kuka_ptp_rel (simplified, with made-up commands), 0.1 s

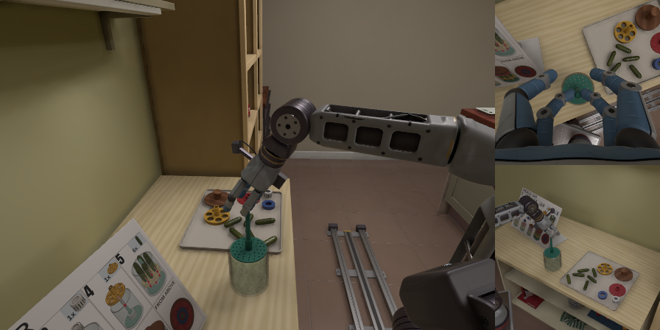R joints -22 -14 102 -1 63 91, 723 157 250, 46 17 -87, 36 -93 0, 48, tips 18 -38 146, 18 27 147, -18 11 147, -18 -11 147. Torso joints 175. Base. Camera 271 539 626, 68 -60 -42, -67 -74 -3

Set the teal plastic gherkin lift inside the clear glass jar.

PTP_REL {A1 0.03, A2 -0.11, A3 1.58, A4 0.01, A5 -1.47, A6 -0.02}
GRIP(47.9)
